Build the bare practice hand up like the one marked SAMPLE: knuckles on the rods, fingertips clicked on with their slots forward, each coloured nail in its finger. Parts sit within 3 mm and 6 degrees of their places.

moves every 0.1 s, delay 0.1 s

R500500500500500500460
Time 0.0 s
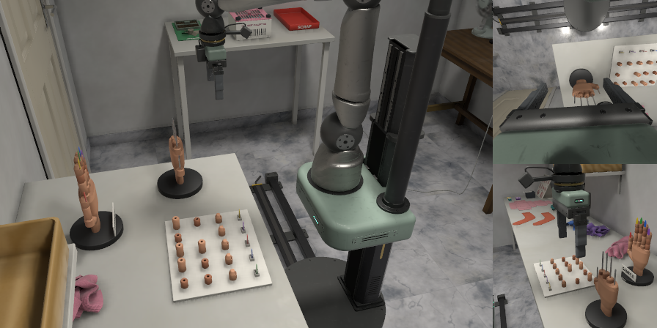C535 R479635535500600500524500403110e568566522

R498503496500503500460
R496509490500507501460
R493514484500511502463
R491518479499515503500
R489520475499517504500
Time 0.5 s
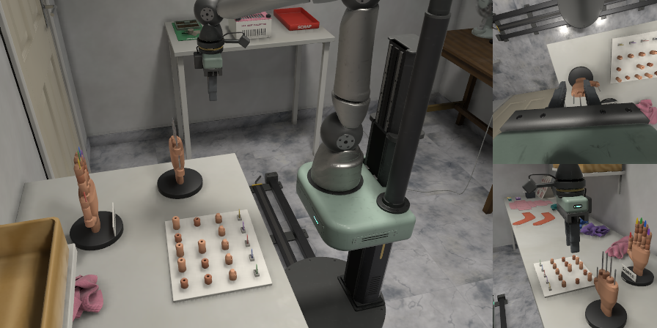C535 R476641528497600500508500400034e567566522

R489519475500517504500
R489519475501517503500
R489519475500517503500
R489519474500517504500
R490519475501517504500
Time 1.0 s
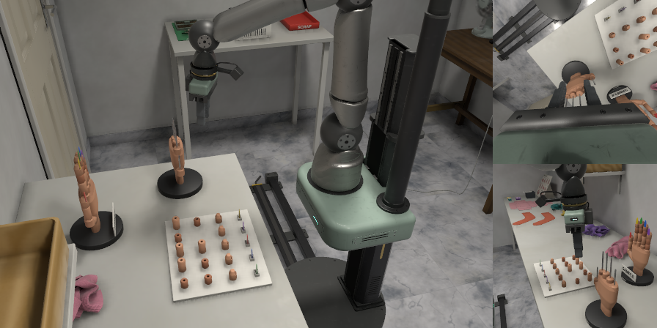C535 R470653513490599503472500404034e561566520

R489519475501517503500
R489518475501517503500
R490519476501517503500
R490519476501517503500
R489519476502518503500
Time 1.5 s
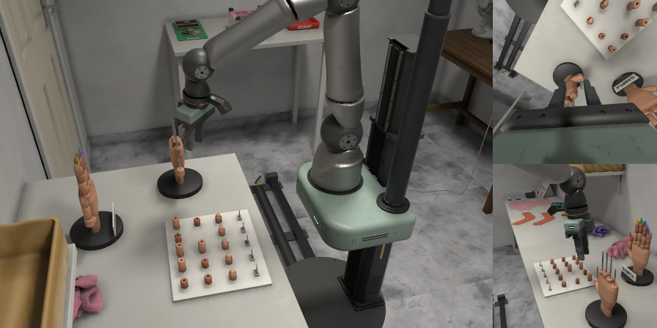C535 R464663499487599510442500418034e551567517

R489519475502518503500
R490520476502517503500
R491520477502517503500
R491521477503517503500
R491521478503517502500
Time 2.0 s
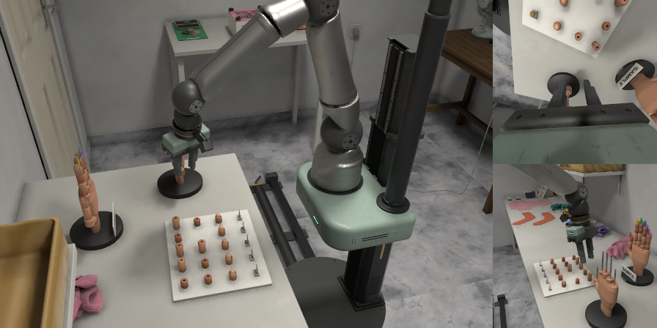C535 R459673487486597518421500439034e538571510

R491522479503517502500
R492523479503517502500
R493524480502517501500
R493525483503517501500
R495522486503514501500
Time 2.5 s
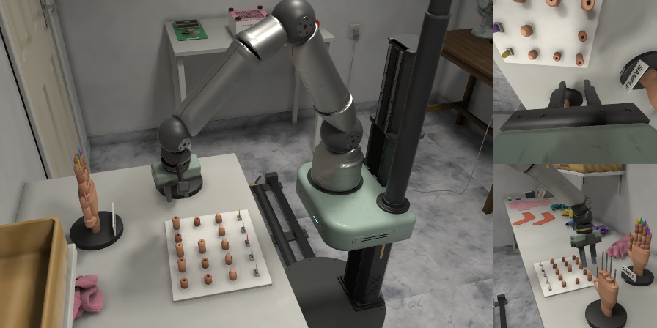C535 R454687476492596528405501469034e524579497

R497517489502510501500
R498510495501506501500
hold
hold
hold
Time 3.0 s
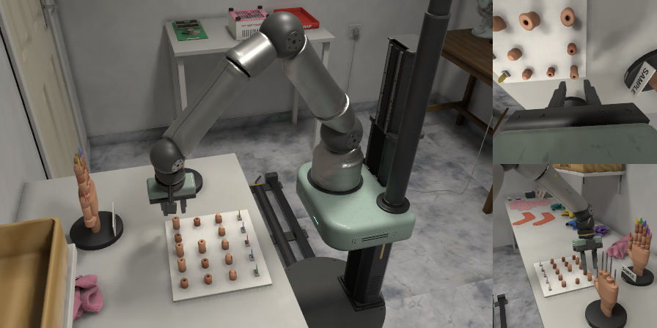C535 R454692473493595531402500478034e520583493

R500502500
R500510500500501500500
R500519500
R500523500
R500520500
